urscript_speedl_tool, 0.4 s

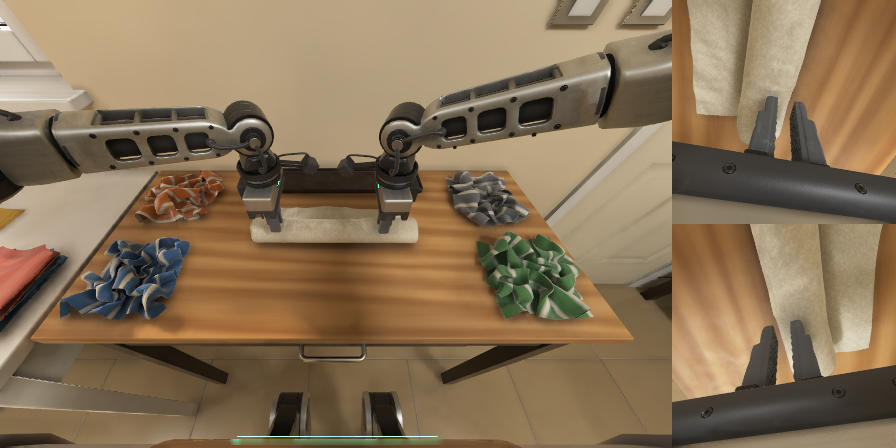R 100 382 324, 1 100 0, 0 0 100, 15. L -127 381 326, 0 100 0, 0 0 -100, 14. Base. Head 0 50. Camera 1253, 0 76 65, 100 0 0

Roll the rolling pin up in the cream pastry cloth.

speedl(in_tool([0.000, -0.010, 0.040, 0.00, 0.00, 0.00]), a=5) # right
rq_move(215) # right
speedl(in_tool([0.000, 0.009, 0.040, 0.00, 0.00, 0.00]), a=5) # left
rq_move(215) # left
set_base([0.000, 0.000, 0.000])
set_head([0.00, 0.00])
